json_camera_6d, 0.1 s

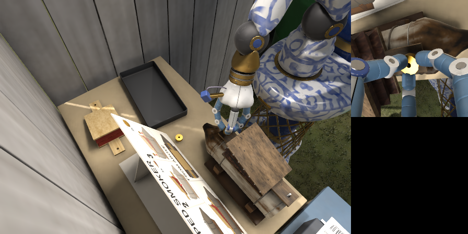R 149 33 647, -7 82 57, 19 -55 81, 15, tips 0 -11 143, 14 9 146, -16 8 146. Base. Camera 719, -1 -55 -83
{"arm": {"position": [0.149, 0.033, 0.647], "rotation": [-0.978, -0.170, 0.118, 0.193, -0.547, 0.815], "gripper": 0.015, "thumb": [0.000, -0.011, 0.143], "index": [0.014, 0.009, 0.146], "middle": [-0.016, 0.008, 0.146]}, "base": [0.000, 0.000, 0.000]}

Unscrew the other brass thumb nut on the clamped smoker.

{"arm": {"position": [0.149, 0.035, 0.647], "rotation": [-0.978, 0.179, -0.112, -0.190, -0.518, 0.834], "gripper": 0.000, "thumb": [0.000, 0.002, 0.135], "index": [-0.010, -0.005, 0.130], "middle": [0.009, -0.004, 0.130]}, "base": [0.000, 0.000, 0.000]}
